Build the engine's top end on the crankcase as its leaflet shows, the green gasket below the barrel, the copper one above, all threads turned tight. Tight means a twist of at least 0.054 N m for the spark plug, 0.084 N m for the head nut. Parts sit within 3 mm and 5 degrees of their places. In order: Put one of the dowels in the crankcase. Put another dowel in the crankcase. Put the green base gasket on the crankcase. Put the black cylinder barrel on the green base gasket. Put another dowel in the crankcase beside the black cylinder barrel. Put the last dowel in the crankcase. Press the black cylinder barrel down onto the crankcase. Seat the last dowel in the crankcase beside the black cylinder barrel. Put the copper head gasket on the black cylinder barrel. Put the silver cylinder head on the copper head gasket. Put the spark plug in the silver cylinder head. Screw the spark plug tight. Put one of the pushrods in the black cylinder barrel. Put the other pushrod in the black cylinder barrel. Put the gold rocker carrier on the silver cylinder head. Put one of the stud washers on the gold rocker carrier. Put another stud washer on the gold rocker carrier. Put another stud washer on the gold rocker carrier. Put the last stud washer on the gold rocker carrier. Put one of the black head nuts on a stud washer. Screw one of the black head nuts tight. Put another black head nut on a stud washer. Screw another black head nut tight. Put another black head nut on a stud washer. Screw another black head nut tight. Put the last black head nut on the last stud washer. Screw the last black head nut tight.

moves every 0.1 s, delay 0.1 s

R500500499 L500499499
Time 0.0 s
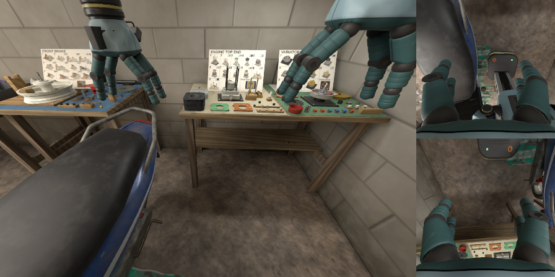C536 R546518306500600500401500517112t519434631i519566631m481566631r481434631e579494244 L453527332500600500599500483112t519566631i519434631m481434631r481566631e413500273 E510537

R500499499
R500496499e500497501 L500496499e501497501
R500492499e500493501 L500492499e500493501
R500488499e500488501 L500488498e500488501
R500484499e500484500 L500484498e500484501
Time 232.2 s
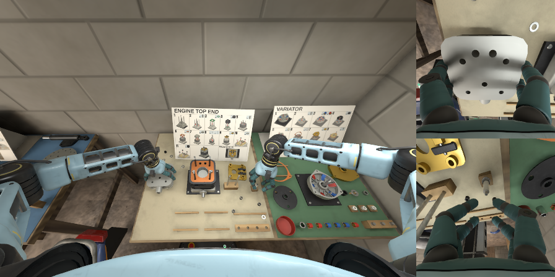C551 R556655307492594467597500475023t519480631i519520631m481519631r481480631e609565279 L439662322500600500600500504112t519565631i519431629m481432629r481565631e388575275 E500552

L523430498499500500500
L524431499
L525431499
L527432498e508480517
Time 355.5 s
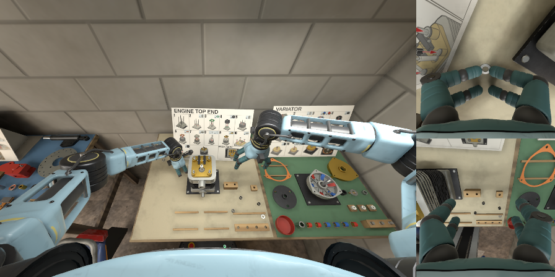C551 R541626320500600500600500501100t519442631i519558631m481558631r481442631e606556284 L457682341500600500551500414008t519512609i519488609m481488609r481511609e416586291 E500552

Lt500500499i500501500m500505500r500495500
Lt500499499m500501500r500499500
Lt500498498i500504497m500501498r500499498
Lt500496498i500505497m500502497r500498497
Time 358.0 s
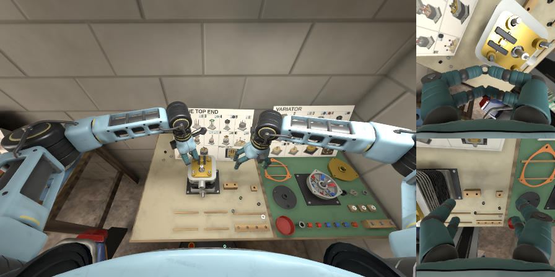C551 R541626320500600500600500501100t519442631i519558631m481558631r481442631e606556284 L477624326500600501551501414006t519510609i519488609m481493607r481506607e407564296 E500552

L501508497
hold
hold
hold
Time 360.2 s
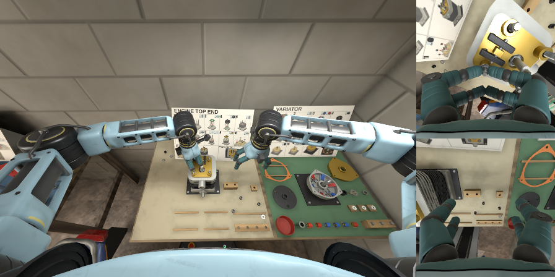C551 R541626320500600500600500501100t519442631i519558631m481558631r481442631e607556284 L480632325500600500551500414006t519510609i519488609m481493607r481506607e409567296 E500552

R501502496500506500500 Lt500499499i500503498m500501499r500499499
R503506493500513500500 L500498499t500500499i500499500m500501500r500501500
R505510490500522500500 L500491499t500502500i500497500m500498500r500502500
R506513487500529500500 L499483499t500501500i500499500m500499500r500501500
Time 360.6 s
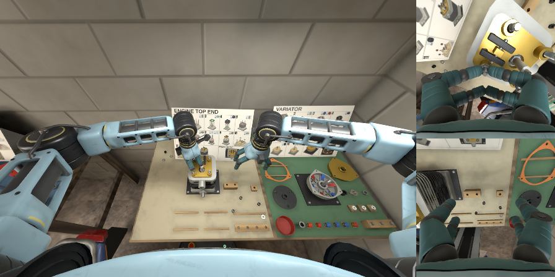C551 R541627319500600500600500496100t519442631i519558631m481558631r481442631e607556283 L480631325500600500551500414006t519511609i519488609m481493607r481507608e409567296 E500552

R507515485500534500500 L492479502t500506500i500494500m500492500r500508500
R508517483500537500500 L483482507t500508500i500494500m500488501r500511501
R508517483500538500500 L467497515i500494500r500511501
R508518483500539499500 L452513523
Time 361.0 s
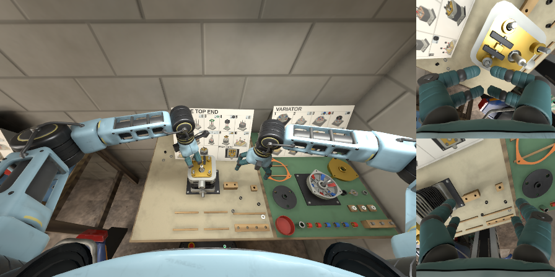C551 R543632315499600500592500461100t519442631i519558631m481558631r481442631e609559280 L477626326500600500551500414016t519515609i519483609m481488608r481513608e407565296 E500552

R508518483500539499500 L442526528
R508518483500539500500 L437532530t500501500
R508518482500539500500e506505490 L438538529
R508518482500539500500 L440542527
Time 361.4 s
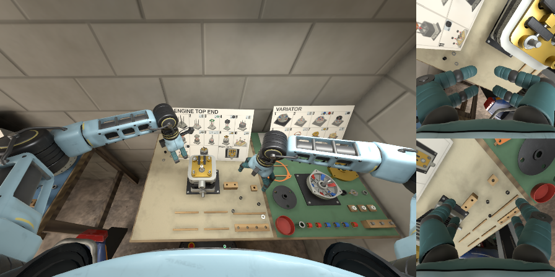C551 R546638309500600500566500425100t519442631i519558631m481558631r481442631e612562276 L461632335500600499551499414023t519520609i519480609m481481609r481520609e399566291 E500552

R509518483500539500500 L445549525
R509517483500539500500 L449554523
R509518483500539500500 L454560521
R509518483500540500500 L459563519
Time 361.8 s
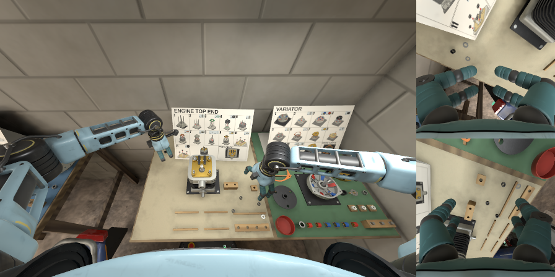C551 R549644304500600500527500404100t519442631i519558631m481558631r481442631e614563272 L442647344500600499551499414024t519520609i519480609m481480609r481520609e396570287 E500552

R508518483500539500500 L466562515
R509518483500539500500 L473557512
R509518482500539500500 L483547507
R509518482500539500500 L492536503
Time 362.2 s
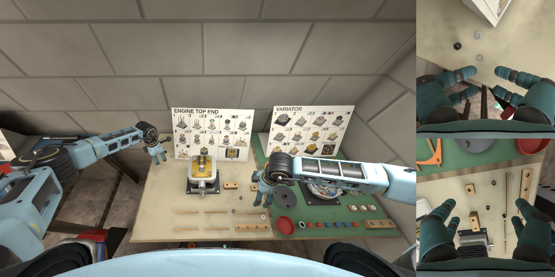C551 R552650299500600501482501402100t519442631i519558631m481558631r481442631e616566268 L430668350500600498551498414024t519520609i519480609m481480609r481520609e402578288 E500552

R509518482499540500500e504503491 L498522500
R508518483500539500500
R509518483500539500500 L501504499
R509517483500539500500 L500501499
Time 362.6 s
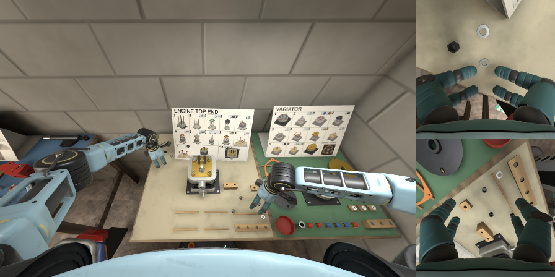C551 R555656293500600500441500420100t519442631i519558631m481558631r481442631e617568264 L428677351500600499551499414024t519520609i519480609m481480609r481520609e407582289 E500552

R509517483500539500500
R508517483500539501500
R508517484500537500500
R507515485500533500500
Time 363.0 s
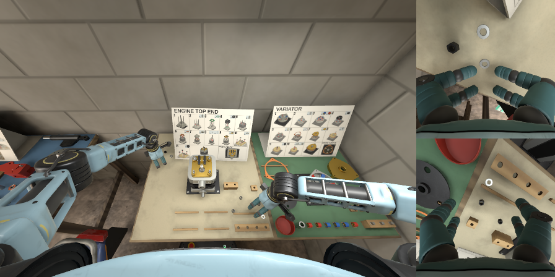C551 R558662288500600500412500453100t519442631i519558631m481558631r481442631e618570260 L428678351500600500551500414024t519520609i519480609m481480609r481520609e407583289 E500552

R506512488500527500500
R504508491500520500500
R502505495500512500500
R501502497
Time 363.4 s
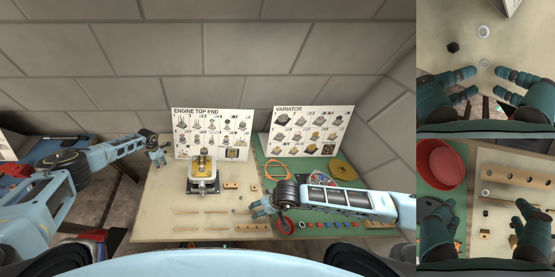C551 R560667284500600500401500485100t519442631i519558631m481558631r481442631e619571258 L428677351500600500551500414024t519520609i519480609m481480609r481520609e407583289 E500552

hold
hold
hold
L499504499
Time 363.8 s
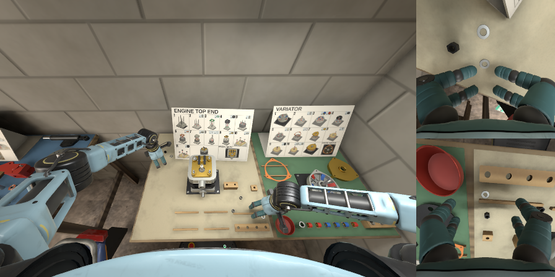C551 R560667284500600500400500490100t519442631i519558631m481558631r481442631e619571257 L428678351500600500551500414024t519520609i519480609m481480609r481520609e407583289 E500552

L498509499
L499513499
L499513499
L500509499
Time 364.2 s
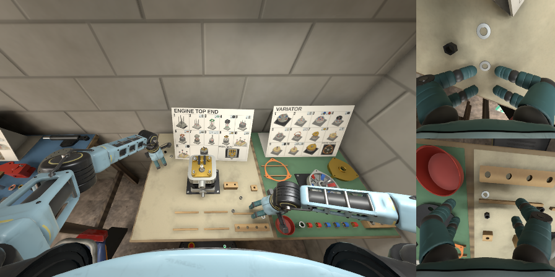C551 R560667284500600500400500490100t519442631i519558631m481558631r481442631e619571257 L428681351500600500551500414024t519520609i519480609m481480609r481520609e409584289 E500552

L500505499
hold
Lt500496501i500504501m500504501r500496501
hold
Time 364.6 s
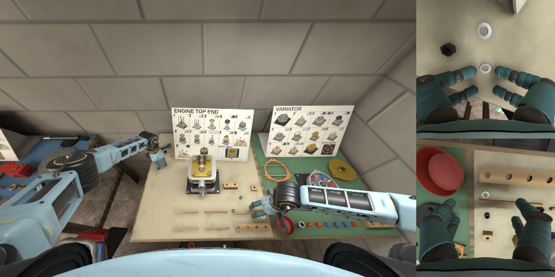C551 R560667284500600500401500490100t519442631i519558631m481558631r481442631e619571258 L427682351500600500551500414023t519520608i519480608m481480608r481520608e411585289 E500552

Lt500496501m500504501r500496501
Lt500495500i500505500m500505500r500495500
Lt500495500i500505500m500505500r500495500
Lt500495500i500505500m500505500r500495500
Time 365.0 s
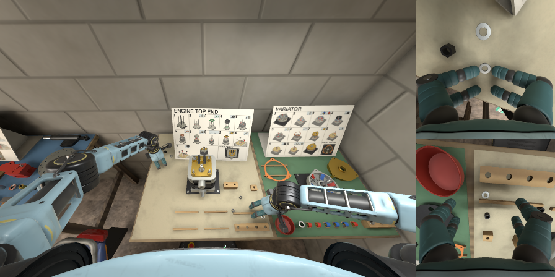C551 R560667284500600500401500490100t519442631i519558631m481558631r481442631e619571258 L428682351500600500551500414014t519515609i519485609m481485609r481515609e410585290 E500552

Lt500495500i500505500m500505500r500495500
Lt500496501i500504501m500504501r500496501
L499502498t500495500i500502500m500505500r500495500
Lt500501500i500499500m500505500r500495500
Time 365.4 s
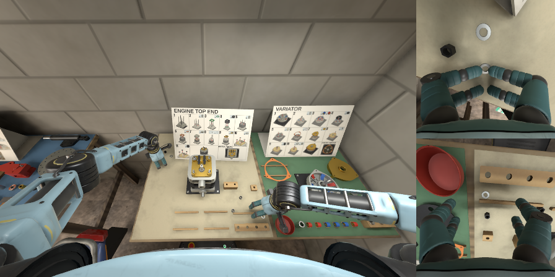C551 R560667284500600500401500490100t519442631i519558631m481558631r481442631e619571258 L428682351500600500551500414008t519511609i519487609m481490609r481510609e410585290 E500552

Lm500505500r500495500
Lt500498499i500503499m500501499r500499499
Lt500496499i500505498m500502498r500498498
hold
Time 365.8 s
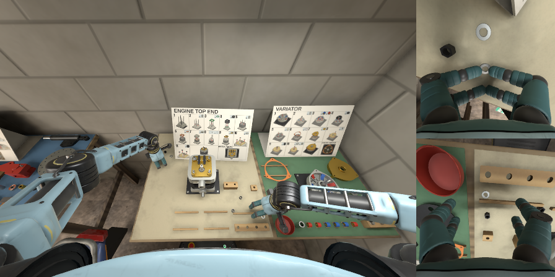C551 R560667284500600500401500490100t519442631i519558631m481558631r481442631e619571258 L428682351500600500551500414008t519511609i519487609m481493608r481507608e410585289 E500552

Lm500502498r500498498
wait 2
Rm500501500
Rt500497500i500502500m500503500r500497500
Rt500495500i500505500m500506500r500495500
Rt500493500i500507500m500507500r500493500
Ri500506500m500506500r500494500
Rt500497500
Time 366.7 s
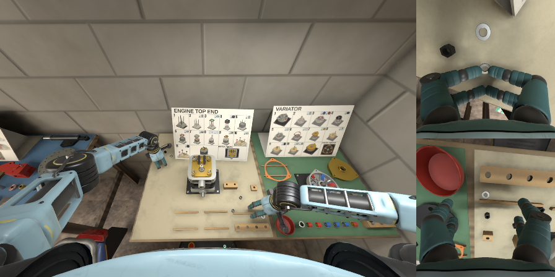C551 R560667284500600500401500490111t519436631i519564631m481564631r481437631e619571258 L428682351500600500551500414008t519511609i519487609m481494608r481506608e410585289 E500552

hold
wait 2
R499490499t500513500i500488500m500488500r500513500 L499498499
R499480499 L499493499
R499470499t500512500i500489500r500512500 L499488499
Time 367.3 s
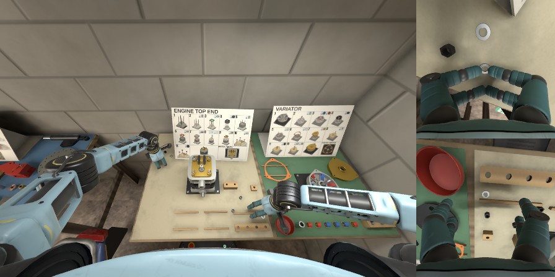C551 R560666284500600500400500490105t519440631i519561632m481562632r481439631e619571257 L428682351500600500551500414007t519511609i519487609m481494608r481506608e410585289 E500552

R499471499t500511499i500490499m500490499r500511499 L499483498
R500496498t500512495i500489499m500490499r500512497 L500475497
R500525499t500512491i500489496m500489498r500512493e494510511 L503467494
R500544499t500518483i500488489m500488491r500515487 L510457486
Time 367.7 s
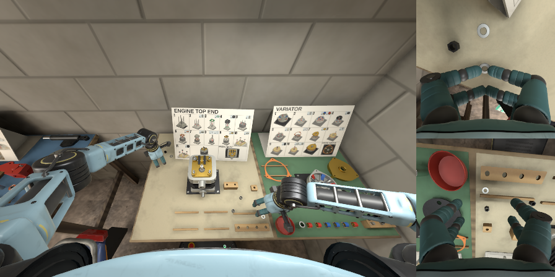C551 R560660284500600500400500490076t519456629i519548631m481549631r481454630e621567255 L428676351500600500551500414007t519510609i519487610m481494608r481506608e406582289 E500552

R500545500t500515484i500483482m500485485r500516483 L518452476
R500537499t500512488i500485484m500484483r500514486 L528450467
R499528498t500508493i500488487m500487486r500510489 L537451460
R500517498t500508497i500491492m500491490r500509494 L542452457
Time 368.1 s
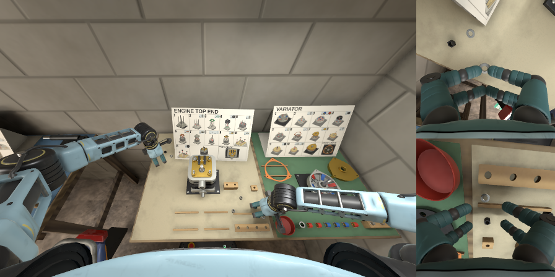C551 R560674284500600500401500490041t519473612i519530615m481532617r481471614e618573259 L434660343500600501551501414007t519510609i519487610m481494608r481506608e396575285 E500552

Rt500503498i500492495m500492494r500508496 L544453457e491483499
Rt500504499i500497498m500493497r500502498 L545454457
Ri500497499m500497498r500503499 L545454457
Rt500501500r500501500 L545454457
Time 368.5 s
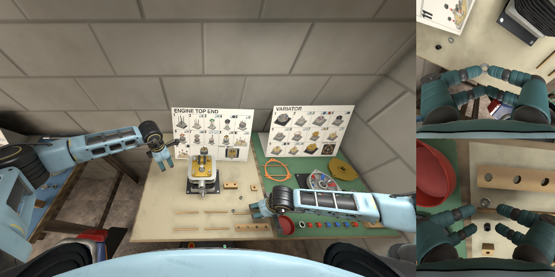C551 R560677284500600500401500490028t519479609i519523609m481522610r481478609e616576260 L449645330500600501551501414007t519510609i519487609m481494608r481506608e392569283 E500552

Rt500502499i500495498m500496498r500506498 L545454458t500497498i500506497
Rt500501500i500499500m500499500r500501500 L548456460
Rt500500501i500498500m500498500r500501500 L552459463
Rt500499501 L552466470
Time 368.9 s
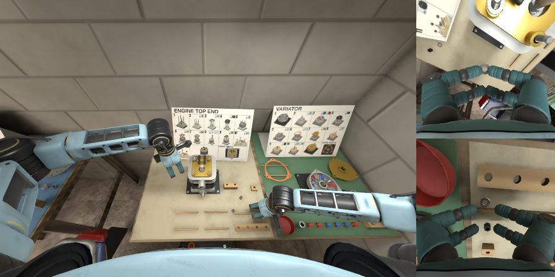C551 R560677284500600500401500490024t519481609i519520609m481520608r481481609e616576260 L464630317500600501551501414006t519510609i519487610m481494608r481506608e393566286 E500552

Rt500499500 L548476476
L534494484
L518508491
L506512495
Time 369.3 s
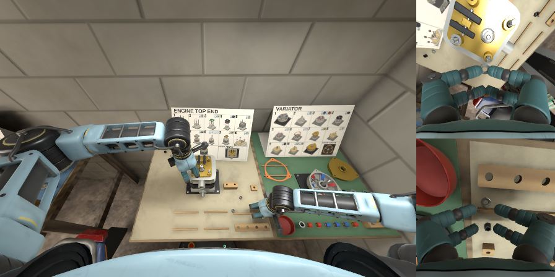C551 R560677284500600500401500490024t519480609i519520609m481520609r481480609e616576260 L478624309499600500551500414006t519510609i519487610m481494608r481506608e403565294 E500552

hold
hold
hold
hold
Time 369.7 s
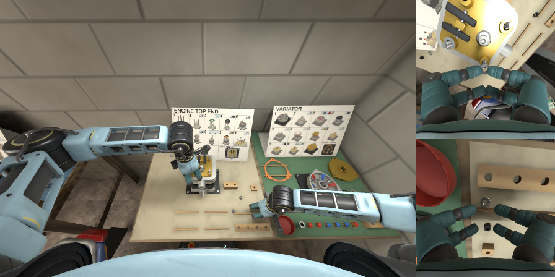C551 R560677284500600500401500490024t519480609i519520609m481520609r481480609e616576260 L479626309500600500551500414006t519510609i519487610m481494608r481506608e405567294 E500552

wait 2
L500501500
L501501500
L501502500
L500503499
L500505499
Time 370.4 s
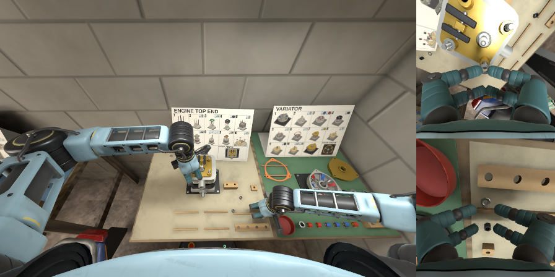C551 R560677284500600500401500490024t519480609i519520609m481520609r481480609e616576260 L480627309500600500551500414006t519510609i519487610m481494608r481506608e405567294 E500552

L499506499
L499507499
L499507499
L500507499
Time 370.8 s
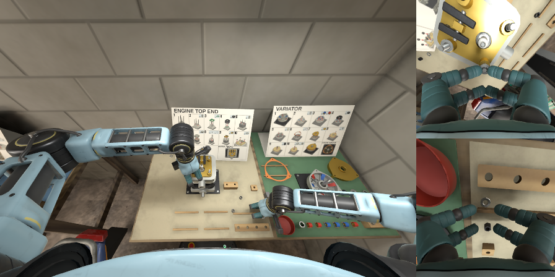C551 R560677284500600500401500490024t519480609i519520609m481520609r481480609e616576260 L480629309500600500551500414006t519510609i519487610m481494608r481506608e405568294 E500552

L500507499
hold
hold
Li500506495m500502498r500498498
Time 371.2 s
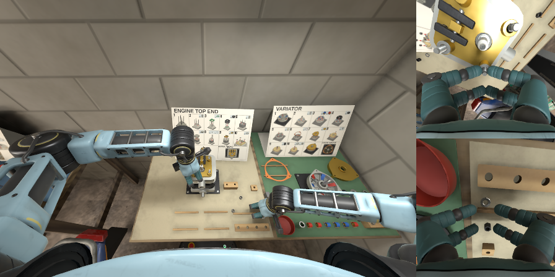C551 R560677284500600500401500490024t519480609i519520609m481520609r481480609e616576260 L480631309500600500551500414006t519510609i519487610m481494608r481506608e405569294 E500552

hold
hold
R499505499
R500510499
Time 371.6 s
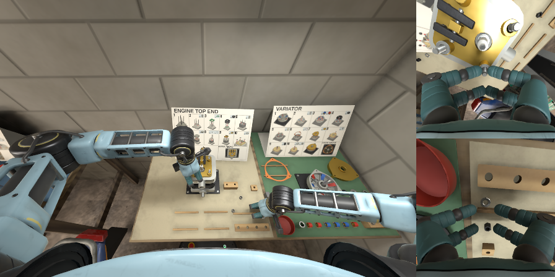C551 R560677284500600500401500490024t519480609i519520609m481520609r481480609e616576260 L480631309500600500551500414006t519510609i519487609m481494608r481506608e405569294 E500552

R500514499
R500514499
R499510499
hold
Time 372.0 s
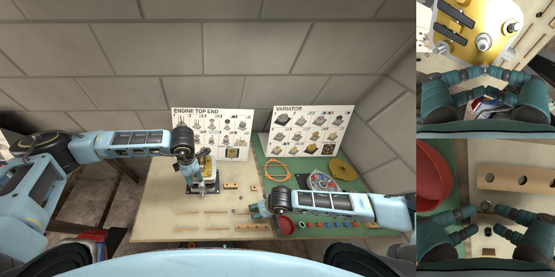C551 R560681284500600500401500490024t519480609i519520609m481520609r481480609e615578261 L480631309500600500551500414006t519510609i519488609m481494607r481506607e405569294 E500552

hold
Rt500505501i500496501m500496501r500504501
hold
Ri500495500m500496500r500505500
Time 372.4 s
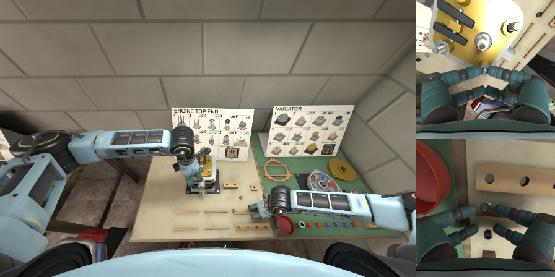C551 R560682284500600500400500490023t519480609i519519609m481519609r481481609e615578261 L480631309500600500551500414006t519510609i519487609m481494607r481506607e405569294 E500552

Rt500505500i500495500m500495500r500505500
Rt500505500i500495500m500495500r500505500
Rt500505500i500495500r500505500
Rt500505500i500495500m500496500r500505500
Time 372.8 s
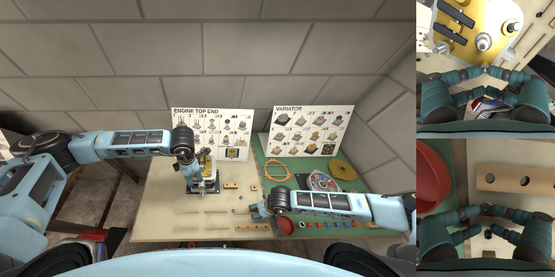C551 R560682284500600500401500490011t519486609i519514609m481514609r481486609e615578261 L480631309500600500551500414006t519510609i519488609m481494607r481506607e405569294 E500552

Rt500505501i500496501m500496501r500504501
Rt500500501i500500501m500496500r500504500
R500502499m500495500r500505500
Rm500495500r500505500
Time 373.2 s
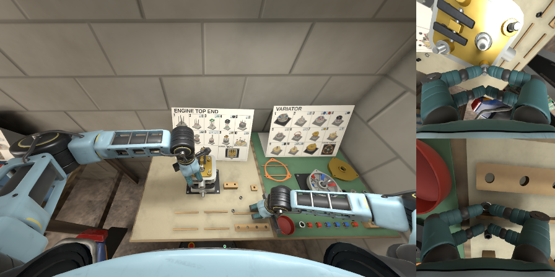C551 R561682284500600500401500490007t519489610i519512610m481510609r481491609e615578261 L480631309500600500551500414006t519510609i519488609m481494607r481506607e405569294 E500552

Rm500497500r500502500
Rt500502499i500497498m500499498r500501498
Rt500503498i500495497m500498497r500502497
hold
Ri500495498
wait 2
R500497499 Lt500499499i500503498m500501499r500499499
